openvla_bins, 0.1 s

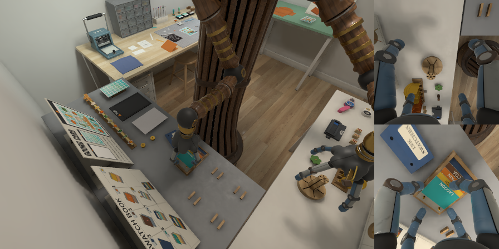R -8 152 910, -3 63 78, 70 57 -43, 90, tips 0 -55 179, 55 0 179, 0 55 179, -55 0 179. L 536 201 687, -3 62 78, -100 -1 -3, 195, tips 0 110 179, 110 0 179, 0 -110 179, -110 0 179. Base. Camera 859, 3 -62 -78

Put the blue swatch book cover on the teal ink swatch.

121 113 135 128 132 134 118 128 128 128 128 128 128 128 128 128 128 128 128 128 128 128 128 128 128 255 128 128 128 128 128 128 128 128 128 128 128 128 128 128 128
